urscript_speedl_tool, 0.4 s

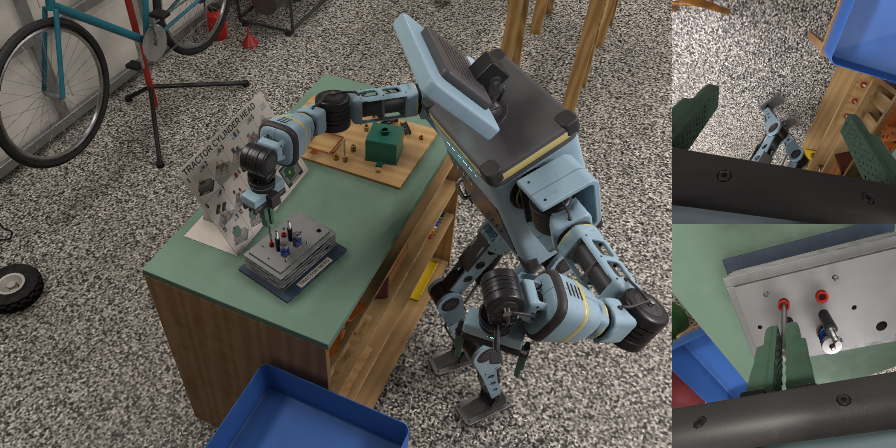R -224 1224 1256, 0 100 0, 65 0 76, 5. L 264 1142 755, 0 100 0, -91 0 41, 110. Base. Camera 1399, -3 70 71, 100 4 0

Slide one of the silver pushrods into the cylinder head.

speedl(in_tool([-0.001, 0.000, 0.011, 0.00, 0.00, 0.00]), a=5) # right
rq_move(254) # right
speedl(in_tool([0.000, 0.000, 0.000, 0.00, 0.00, 0.00]), a=5) # left
rq_move(0) # left
set_base([0.000, 0.000, 0.000])
